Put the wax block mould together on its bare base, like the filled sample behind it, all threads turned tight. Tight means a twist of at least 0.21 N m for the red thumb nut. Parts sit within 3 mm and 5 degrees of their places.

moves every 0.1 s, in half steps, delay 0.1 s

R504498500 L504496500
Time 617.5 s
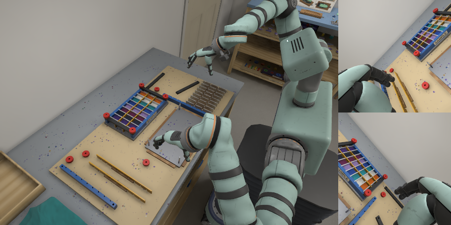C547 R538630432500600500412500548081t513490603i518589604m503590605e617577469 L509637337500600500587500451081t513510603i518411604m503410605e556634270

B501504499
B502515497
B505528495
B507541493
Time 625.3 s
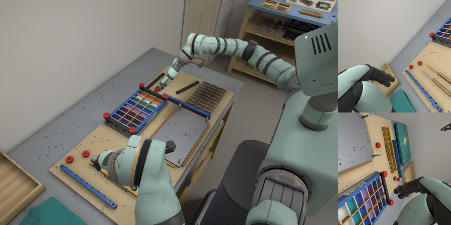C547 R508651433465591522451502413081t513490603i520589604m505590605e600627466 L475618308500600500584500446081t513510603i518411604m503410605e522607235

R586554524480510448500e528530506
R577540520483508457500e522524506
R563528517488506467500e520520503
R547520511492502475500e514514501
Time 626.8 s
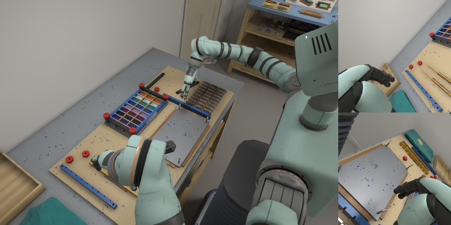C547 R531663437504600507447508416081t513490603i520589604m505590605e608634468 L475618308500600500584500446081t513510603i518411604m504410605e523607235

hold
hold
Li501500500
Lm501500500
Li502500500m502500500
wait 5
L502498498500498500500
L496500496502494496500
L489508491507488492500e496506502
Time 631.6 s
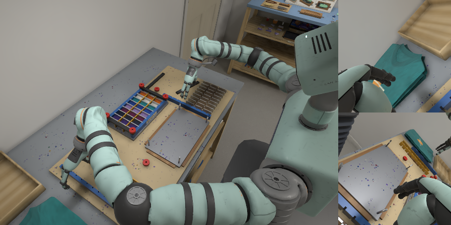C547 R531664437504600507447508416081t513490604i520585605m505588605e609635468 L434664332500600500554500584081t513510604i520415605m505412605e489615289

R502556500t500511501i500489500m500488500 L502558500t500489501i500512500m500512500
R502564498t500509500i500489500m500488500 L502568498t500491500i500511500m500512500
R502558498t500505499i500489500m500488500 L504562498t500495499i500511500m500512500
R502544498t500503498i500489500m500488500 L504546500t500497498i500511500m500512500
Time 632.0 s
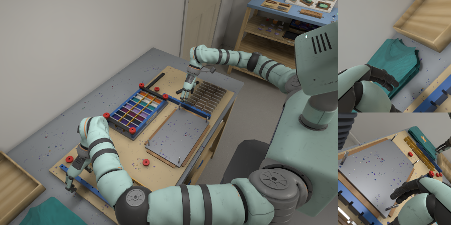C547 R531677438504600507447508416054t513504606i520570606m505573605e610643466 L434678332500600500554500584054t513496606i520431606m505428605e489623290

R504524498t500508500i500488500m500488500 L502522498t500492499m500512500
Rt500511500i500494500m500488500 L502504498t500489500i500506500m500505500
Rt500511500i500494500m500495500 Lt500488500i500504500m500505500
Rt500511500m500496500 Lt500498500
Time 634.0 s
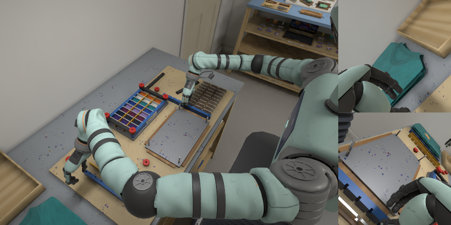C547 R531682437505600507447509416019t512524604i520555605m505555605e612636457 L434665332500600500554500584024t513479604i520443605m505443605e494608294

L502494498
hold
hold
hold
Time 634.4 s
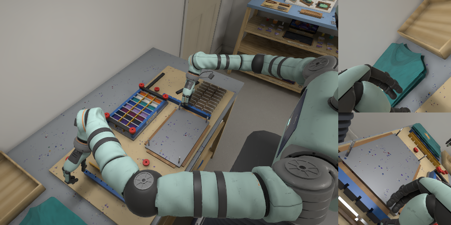C547 R531682437505600507447509416019t512524604i520555605m505555605e611636457 L434665332500600500554500584024t513479604i520443605m505443605e494608294

hold
R502510500502498502500 L508496499500514500500t500499500i500501500
R502524500 L512496499500528502500t500493499i499504499m500503499
R502524498 L512496497500534502500t500498500i500502500m500502500
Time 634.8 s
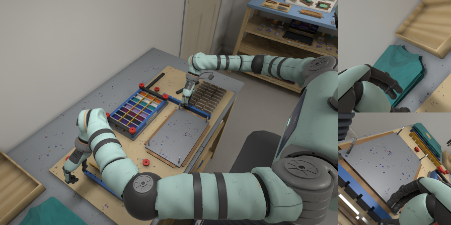C547 R531686438505600508447509415019t512524604i520555605m505555605e612637456 L435665332499600500565501576019t513476604i520445605m505444605e494608290

R502518498 L512496495500536500500t500495499i500503499m500502499
L512496497500536500500t501488497i499506499m500505499
L512496499500536502500t500499500i500501500m500500501
L512496499500536502500t500496499i500502500m500503500
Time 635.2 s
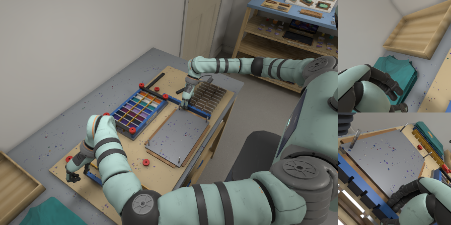C547 R531688438504600508447509415019t512524604i520555605m505555605e612638455 L438665331498600500583502555011t513470603i520448605m505446605e495608281

L512496497500536500500t499507502i501496501m500498501
L512496497502536500500
L512496497502536500500
L512496497500534500500i500499500
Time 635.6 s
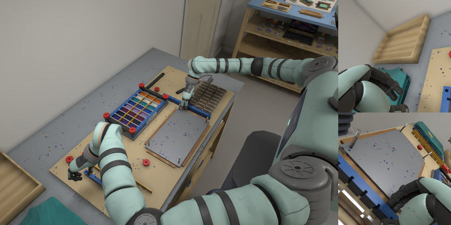C547 R531687438504600508447509415019t512524604i520555605m505555605e612638455 L440664331498600500595502530018t512476604i520445605m505445605e497607272

R502498500 L512496499500536502500
L512496499500536502500
L512496497500536500500
L512498497500536500500
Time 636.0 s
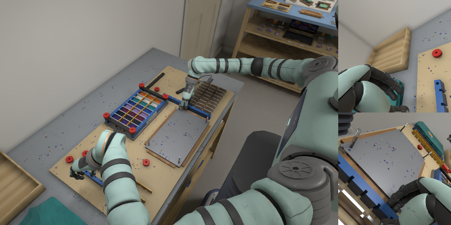C547 R531688438504600508447509415019t512524604i520555605m505555605e611639455 L442664331497600501600503502019t512476605i520445605m505445605e499606265

L512496499500536502500
L512496497500534502500
L512496497502534500500
L512496497502536500500
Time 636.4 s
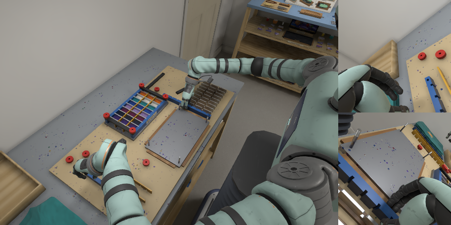C547 R531688438504600508447509415019t512524604i520555605m505555605e611639455 L444664330496600502597504475019t512476605i520445605m505445605e502605259

L512496499500536502500
L510496499500536502500
L510496499500536500500
L512498497500536500500
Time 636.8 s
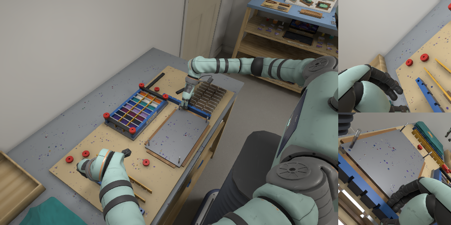C547 R531688438504600508447509415019t512524604i520555605m505555605e611638455 L446664330496600503588505452019t512476605i520445605m505445605e504603254

L514498497500536500500
L512496497500536500500
L512496499502536500500
L512498499502536500500
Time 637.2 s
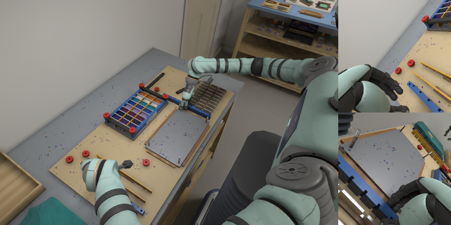C547 R531688438504600508447509415019t512524604i520555605m505555605e611638455 L448664330497600505571506430019t512476605i520445605m505445605e506601252

L510498497500536500500
L512496497500536500500
L512498499500536500500
L512498499502538500500
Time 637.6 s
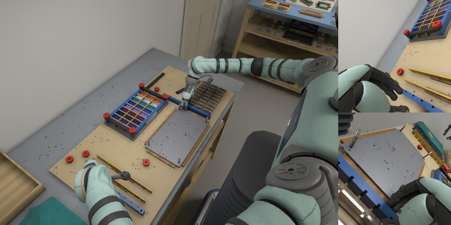C547 R531688438504600508447509415019t512524604i520555605m505555605e611638455 L450665329498600506550506414019t512476605i520445605m505445605e507602251

L512498499502538502500
L512500499500536502500
L512502499500536500500e493516512
L512502499502536500500
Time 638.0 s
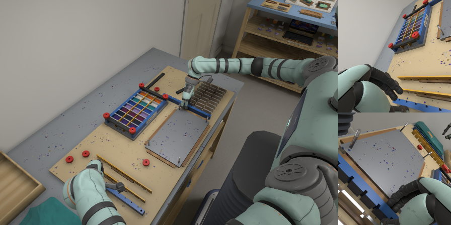C547 R531688438504600508447509415019t512524604i520555605m505555605e611639455 L452665329499600507524507403019t512476605i520445605m505445605e506606252

L512502499502536500500
L512504499502538500500
L512506499500536500500
L512506499500536502500
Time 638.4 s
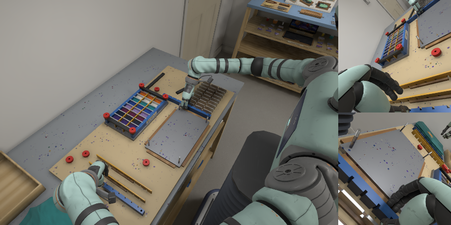C547 R531688438504600508447509415019t512524604i520555605m505555605e611639455 L455667328501600509492509401019t512476605i520445605m505445605e505611255

L512508499500536502500
L512514499500536500500
L510518499500536500500
L510524499500536500500
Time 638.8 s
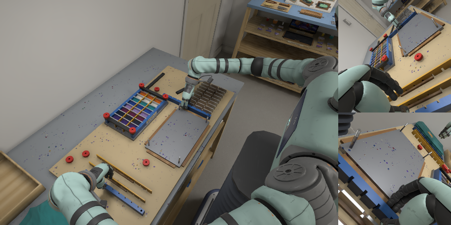C547 R531688438504600508447509415019t512524604i520555605m505555605e611639455 L457670328503600509468509406019t512476605i520445605m505445605e503615260

L512532499500534500500
L510546499500528502500
L508556499500520502500
L506536498500512500500
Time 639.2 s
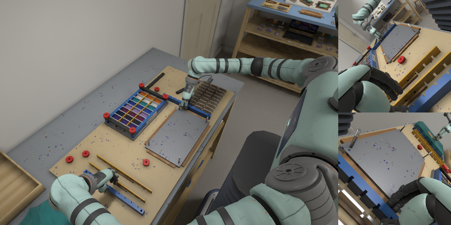C547 R531688438504600508447509415019t512524604i520555605m505555605e611639455 L458681328504600509448510415019t512476605i520445605m505445605e501622268

hold
L504498500
hold
Rt500505500i498494500m498495500
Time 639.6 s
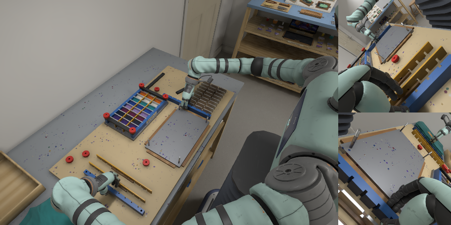C547 R531688438504600508447509415019t512524604i520555605m505555605e612639455 L459683328505600509446510416019t512476605i520445605m505445605e501623269

hold
hold
Rt500504500i499497500
Rt501506500i500496500m500498500
Rt501508499i500494499m500497499
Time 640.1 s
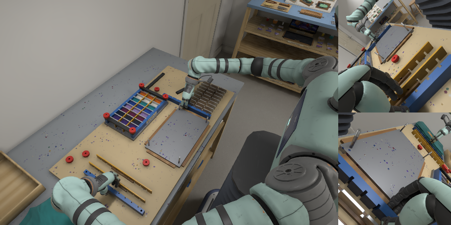C547 R531688438504600508447509415012t512526605i518550606m503551606e612639455 L459683328505600509447510416019t512476605i520445605m505445605e501623269

Rt502509498i500493499
Rt502511497i499493498m500497498
Rt502512496 L502496500
Rt502513495i499494497
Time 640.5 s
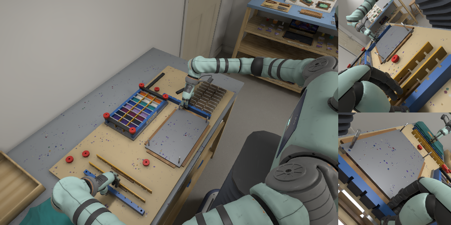C547 R531687438504600508447509415010t513527605i517549606m503550605e611638455 L458683328505600509447510416019t512476605i520445605m505445605e501623269

hold
hold
hold
R502494500 L502512498
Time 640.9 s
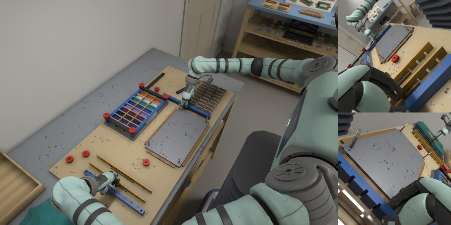C547 R531688438504600508447509415010t513528604i517550606m503551605e611639455 L458683328505600509447510416019t512476605i520445605m505445605e501623269

R502486500 L500526498
R502460498 L500526498
R500434498500502502500 L502518498498500502500
R497418492500510502500 L504508500
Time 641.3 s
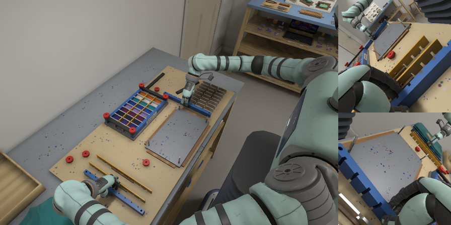C547 R531680438504600508447509416010t513529604i517551606m503551605e612635457 L458689328505600508447509416019t512476605i520445605m505445605e501626271

R493414485500518500500
R487438479500526500500
R482468475500534502500
R480484473498536502500
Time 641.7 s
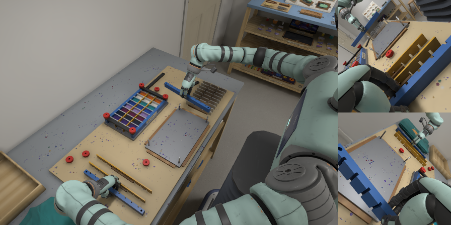C547 R527667433505600508431509428010t513529604i517551606m503551605e611629460 L458689328504600508447509416019t512476605i520445605m505445605e501627271

R480492473498536502500
R480496471500536502500
R482496471502536502500
R482494473500536502500
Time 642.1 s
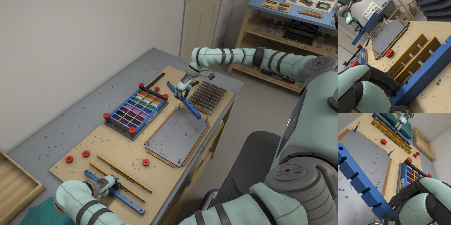C547 R522667427506600506414508450010t513529604i517551606m503551605e608629459 L458689328504600508447509416019t512476605i520445605m505445605e501627271

R482496473500536502500
R480496473500536502500
R480494473500538502500
R482496473500538502500
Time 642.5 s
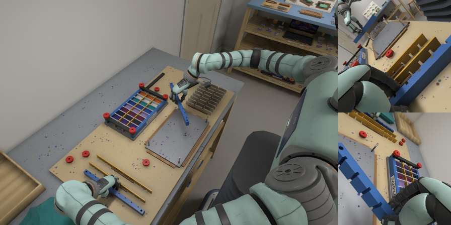C547 R517667420507600504402507480010t513529604i517551606m503551605e603629457 L458689328504600508447509416019t512476605i520445605m505445605e501627271

R482496473500536502500e470512478
R482496471502536502500
R482496471502536502500
R482494473500536502500
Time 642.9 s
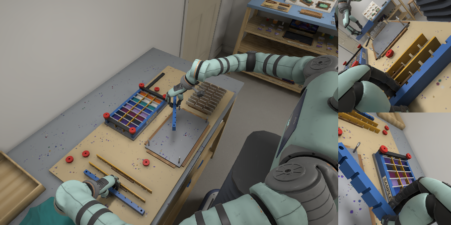C547 R513667415507600503400506504010t513529604i517551606m503551605e596631452 L458689328504600508447509416019t512476605i520445605m505445605e501627271

R480494473500536502500
R480496473500536502500
R482496473500536504500
R482496473500536502500
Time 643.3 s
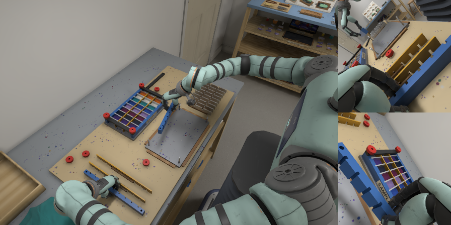C547 R507667409506600501405505531010t513529604i517551606m503551605e588631445 L458689328504600508447509416019t512476605i520445605m505445605e501627271

R484500473500536502500
R486512477502530502500
R491520485502522502500
R497512492500512502500 L504496500
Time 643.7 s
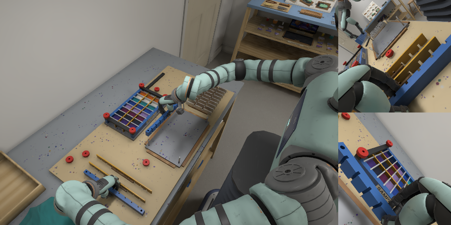C547 R504670404505600501415504552010t513529604i517551606m503551605e581633437 L458689328504600508447509416019t512476605i520445605m505445605e501627271

R502502498
hold
hold
hold
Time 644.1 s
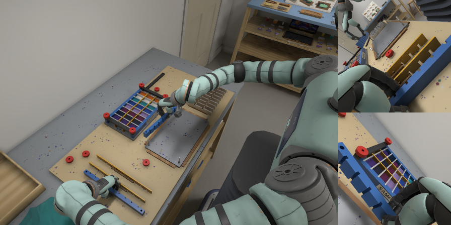C547 R503671403504600500416504554010t513529604i517551606m503551605e581634437 L458689328504600508447509416019t512476605i520445605m505445605e501627271

hold
Lt500495500i498506500m498505500
hold
Lt500496500i497508500m498506500
Li498509499m499507499
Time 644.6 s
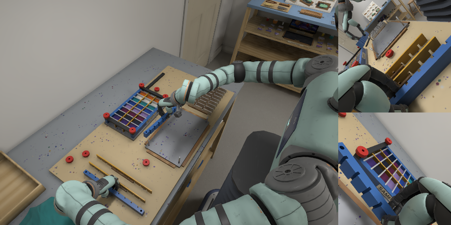C547 R503671403504600500416504553010t513529604i517551606m503551605e581634437 L458689328504600508447509416012t512473605i518449606m503448606e501627271

Lt501497499i498510498m500507498
Lt501494499i499510497
Lt502490498i500507497m501503498
Lt503486496i501501498m501501498
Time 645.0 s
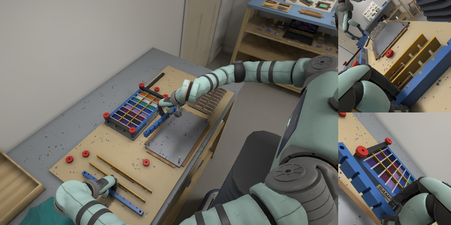C547 R503671403504600500416504553010t513529604i517551606m503551605e581634437 L458689328504600508447509416010t512476605i516453606m503453605e501626271

Lt503483495i503496500m502498499
Lt503481493i504496499m502497499
hold
hold
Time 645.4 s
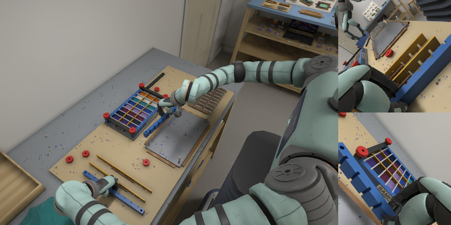C547 R503671403505600500416504553010t513529604i517551606m503551605e581634437 L458689328504600508447509416010t514467603i521445606m505445605e501627271

hold
hold
L504492502
hold
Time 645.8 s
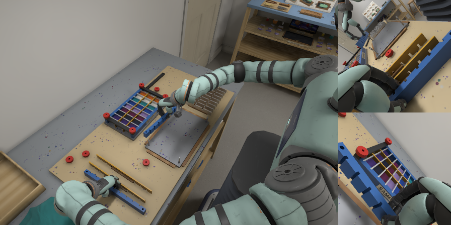C547 R503671403505600500416504553010t513529604i517551606m503551605e581634437 L458689328504600508447509416010t515466603i521444606m506444605e501627271

hold
hold
R504492498506500500500
R502490496510500501500
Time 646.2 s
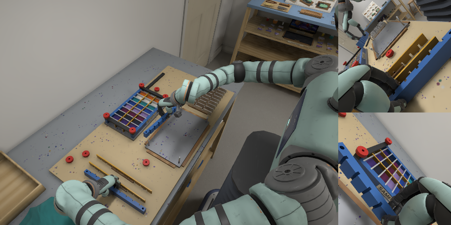C547 R503671403504600502416503554010t513529604i517551606m503551605e580633437 L458689328504600508447509416010t515466603i521444606m506444605e501626271

R502492496510496501500
R504494498508494501500
R506496500506490500500
R506498500502488500500
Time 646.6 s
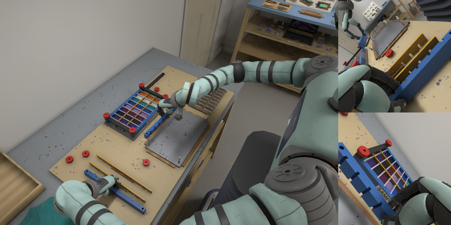C547 R503670403504600509413499549010t513529604i517551606m503551605e580633436 L458689328504600508447509416010t515466603i521444606m506444606e501626271

hold
R504496500500498500500
hold
hold
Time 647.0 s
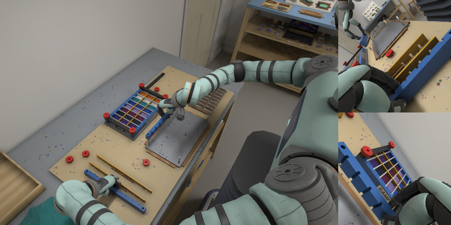C547 R504671403504600509412499547010t513529604i517551606m503551605e580633437 L458689328504600508447509416010t515466603i521444606m506444606e501626271

hold
R504502502
R504510502502500500500
R504510500
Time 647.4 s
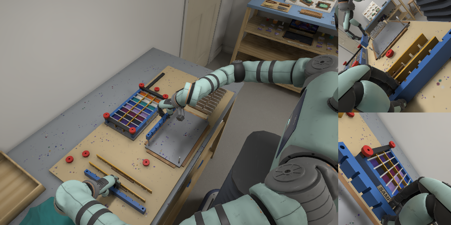C547 R504672403504599509412499547010t513529604i517551606m503551605e581634437 L458689328504600508447509416010t515466603i521444606m506444606e501626271

R504504498
R504502498
R504502500
hold
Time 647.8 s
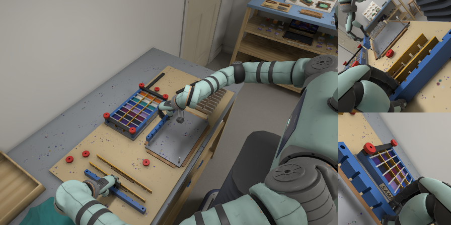C547 R504674403504599510412499547010t513529604i517551606m503551605e581634436 L458689328504600508447509416010t515466603i521444606m506444606e501626271

hold
R502496500
hold
hold
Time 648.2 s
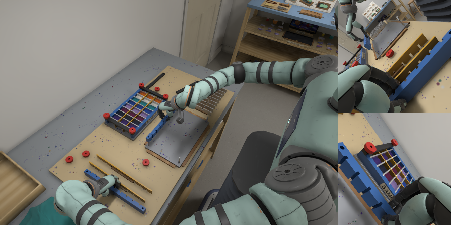C547 R504674403504599510412499547010t513529604i517551606m503551605e581634436 L458689328504600508447509416010t515466603i521444606m506444606e501626271

hold
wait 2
R504496500498500502500
hold
hold
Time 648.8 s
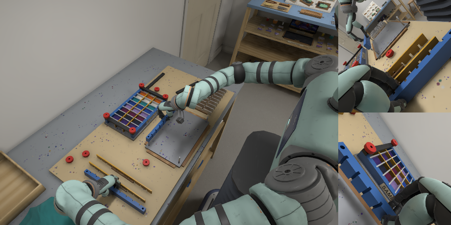C547 R504675403503600509412499547010t513529604i517551606m503551605e581635436 L458689328504600508447509416010t515466603i521444606m506444606e501626271

hold
R504510500
R502526500
R502534500
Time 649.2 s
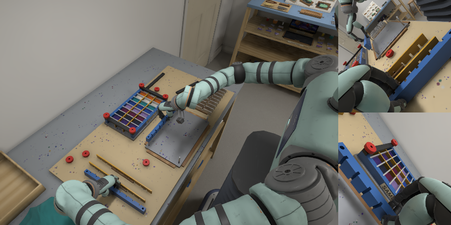C547 R504677403503600509412499547010t513529604i517551606m503551605e582636436 L458689328504600508447509416010t515466603i521444606m506444606e501626271

R504532500
R504524500500500500500
R502514500
R502504500
